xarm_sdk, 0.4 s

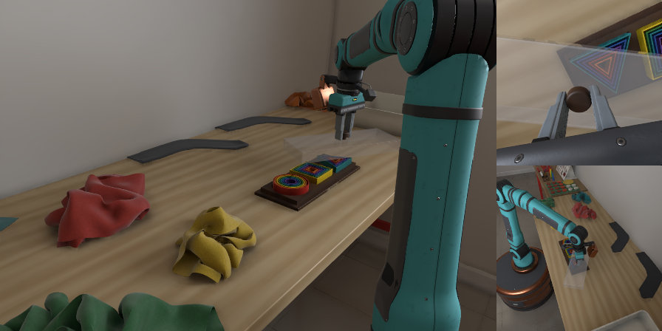R 256 -606 99, -1 0 -100, 51 86 -1, 29. Camera 161 527 462, 29 -87 -39, -94 -33 3
arm.set_servo_cartesian([256.0, -606.3, 99.1, -179.6, -0.3, 149.4])
arm.set_gripper_position(225)

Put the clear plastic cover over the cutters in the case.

arm.set_servo_cartesian([291.8, -519.5, 99.5, -180.3, -0.2, 169.1])
arm.set_gripper_position(174)
